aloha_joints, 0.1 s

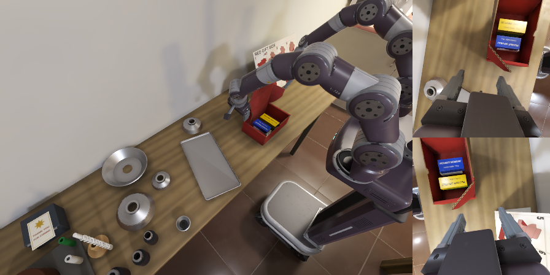R joints 10 37 20 86 40 38 -132, 531 -182 188, 16 38 -91, 99 -4 16, 77. L joints 8 35 30 73 35 44 -127, 544 165 187, 12 -38 -92, -99 4 -15, 76. Torso joints 779. Base. Camera 192 744 844, 43 -43 -79, -71 -70 -1
[0.135, 0.608, 0.521, 1.269, 0.608, 0.761, -2.224, 0.81, 0.178, 0.640, 0.357, 1.494, 0.705, 0.671, -2.309, 0.82, 0.779, 0.000, 0.000, 0.000]

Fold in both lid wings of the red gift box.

[0.117, 0.622, 0.532, 1.253, 0.686, 0.786, -2.266, 0.57, 0.161, 0.648, 0.372, 1.480, 0.786, 0.702, -2.358, 0.58, 0.779, 0.000, 0.000, 0.000]
